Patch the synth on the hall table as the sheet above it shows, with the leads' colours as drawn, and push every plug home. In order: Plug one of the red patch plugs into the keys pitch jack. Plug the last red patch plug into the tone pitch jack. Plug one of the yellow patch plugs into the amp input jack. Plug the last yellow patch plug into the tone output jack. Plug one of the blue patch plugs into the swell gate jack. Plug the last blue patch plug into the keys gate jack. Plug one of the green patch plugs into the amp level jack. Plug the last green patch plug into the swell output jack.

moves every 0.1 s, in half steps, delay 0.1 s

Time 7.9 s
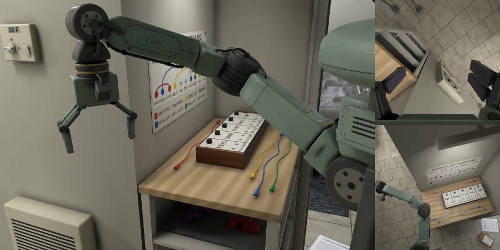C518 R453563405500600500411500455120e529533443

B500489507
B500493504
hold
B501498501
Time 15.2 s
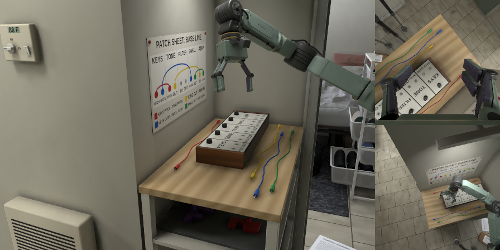C518 R536552490506590457409487460096e606538552

R503412398424500465460
R512412411426494460460
R517418429429486455467
R520426441432480452500
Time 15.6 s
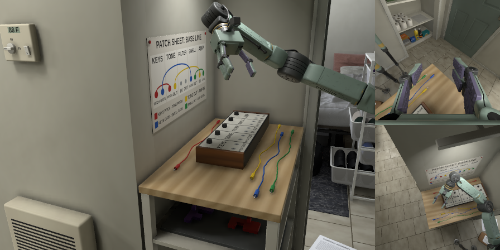C518 R537534470525553419407492465060e597546543

R519438456437474450500
R517446467442470450500
R516454476445464448500
R513462484447460448500
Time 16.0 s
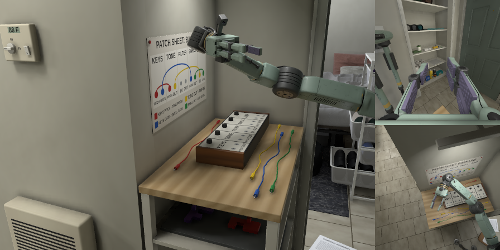C518 R540521461551502414414505449040e589558532

R510470487452456448500
R506474493454454449500
R501478497456448449500
R497482503458444452500
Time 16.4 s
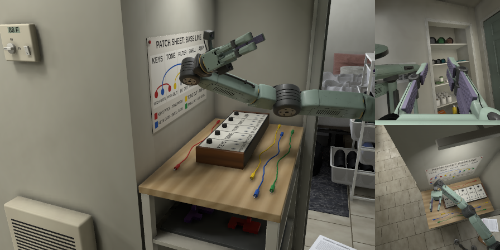C518 R542515459566454441438511422040e585571517

R490486508459442456500
R487488516460440460500
R481492523460436464500
R475496529459434467500
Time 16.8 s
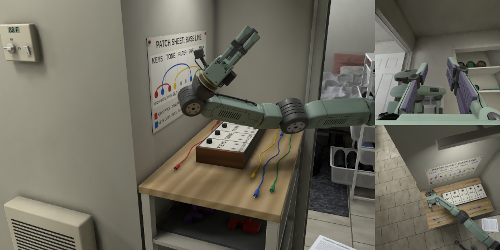C518 R540512462563423486478499403040e585580500

R469502536459432471500
R464510544457430478500
R459520548456432485500
R454528553451434491500
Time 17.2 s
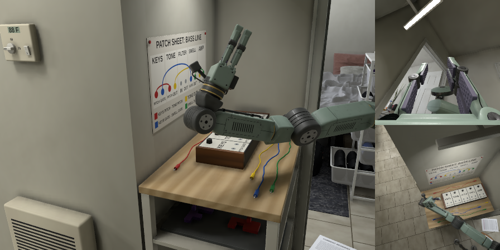C518 R533514469542417536522471407040e588584485

R447540557447434497500
R446550558445436502500
R445564556441442508500
R444574554437446514500
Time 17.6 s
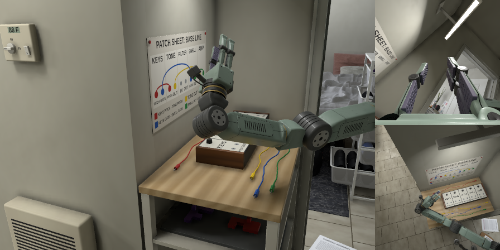C518 R522523481514437577558442442040e591584474

R444582550433452520500
R447592547430458525500e504484488
R451598539427468529500e503476492
R455600533426476529500
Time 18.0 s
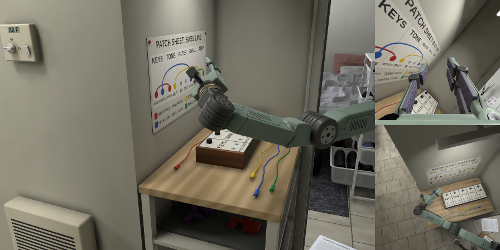C518 R511541491492479597578438493040e593581469

R456608524424482530500
R460602518423490533500
R467600509424498530500
R471596503424506530500
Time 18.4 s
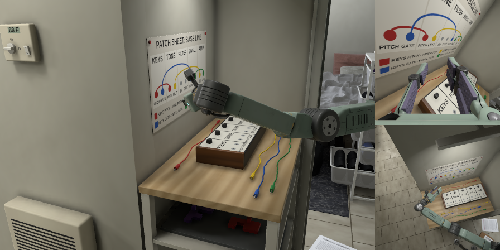C518 R503560495481523595587459527040e593577469

R476594499423514528500
R481584495424520526500
R482578492423526524500
R484568491428530520500
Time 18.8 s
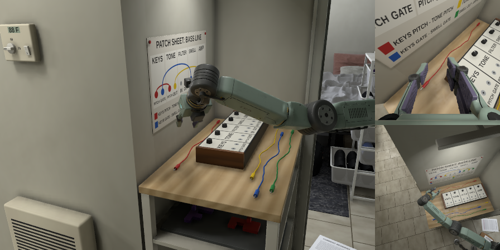C518 R497582495479571568596500529040e592573471

R486562493429534515500
R487554494430538513500
R487548499430542508500
R488546503433544505500
